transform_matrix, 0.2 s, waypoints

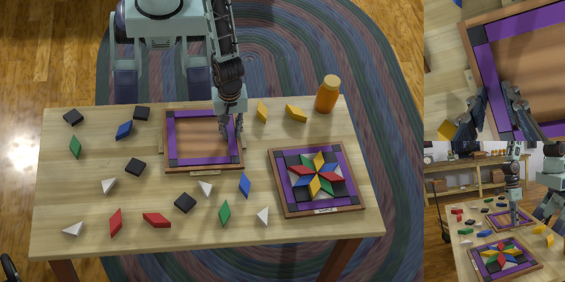R 400 195 35, 0 10 -100, 0 -100 -10, 28. Base. Camera 1348 -12 1334, -57 9 -81, 10 99 4
matrix: 1.000 0.004 0.000 0.400 0.004 -0.995 0.098 0.195 0.000 -0.098 -0.995 0.035; gripper: 0.028
base: 0.000 0.000 0.000

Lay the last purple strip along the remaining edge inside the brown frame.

matrix: 1.000 0.004 -0.002 0.400 0.004 -0.995 0.098 0.195 -0.002 -0.098 -0.995 0.034; gripper: 0.039
